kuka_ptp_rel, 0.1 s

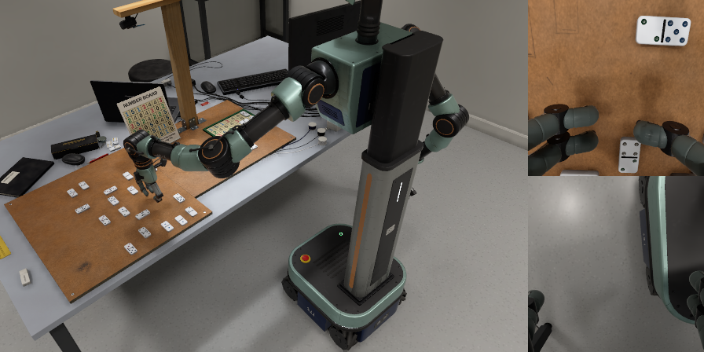R joints -46 10 78 14 -31 -89, 2 -309 447, 0 0 -100, 9 100 0, 126, tips 0 -75 146, 12 74 147, -12 74 147. L joints 3 64 69 65 -85 -14, 392 654 788, -1 0 -100, -100 -8 1, 27, tips 0 23 129, 12 -22 131, -12 -22 131. Torso joints 656. Base. Camera -733 1007 1793, 61 -46 -64, -62 -78 -3

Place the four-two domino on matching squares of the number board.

L: PTP_REL {A1 0.43, A2 0.76, A3 -3.41, A4 1.30, A5 1.19, A6 -3.31}
L: GRIP(27.3)
